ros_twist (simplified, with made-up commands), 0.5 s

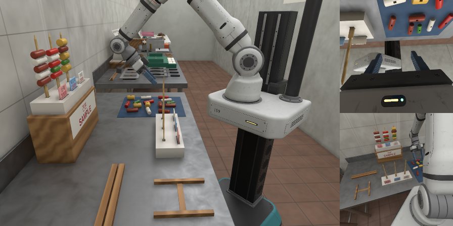R 249 -369 173, -55 39 -74, -58 -81 0, 73. Base. Camera 908 454 451, -63 -67 -39, -73 68 1

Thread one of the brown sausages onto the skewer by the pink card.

twist: {linear: {x: -0.123, y: -0.080, z: -0.123}, angular: {x: -0.04, y: -0.07, z: 0.02}}
gripper: {position: 0.073}
cmd_vel: {linear: {x: 0.000, y: 0.000}, angular: {z: 0.000}}
